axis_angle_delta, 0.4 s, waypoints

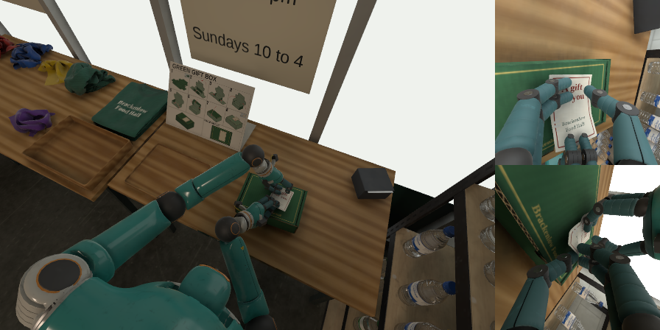R 497 -45 109, 78 -35 -53, 57 5 82, 0, tips 0 -6 145, 12 7 145, -12 7 147. L 579 -51 98, 17 -49 -86, 0 -87 49, 17, tips 0 18 146, 12 -17 146, -12 -14 145. Base. Camera 128 -106 904, 51 23 -83, 44 -90 2

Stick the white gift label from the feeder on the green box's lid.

right position: 0.0 0.0 0.0; rotation: 0.98 -0.17 0.08 0.1; gripper: 0.0; thumb: 0.0 0.6 -0.3; index: 0.0 -0.5 -0.2; middle: 0.0 -0.7 -0.3
left position: 0.0 -0.1 -0.4; rotation: -0.13 0.85 0.51 0.1; gripper: 2.0; thumb: 0.0 0.0 0.0; index: 0.0 -0.1 0.0; middle: 0.0 -0.6 0.3
base: 0.0 0.0 0.0
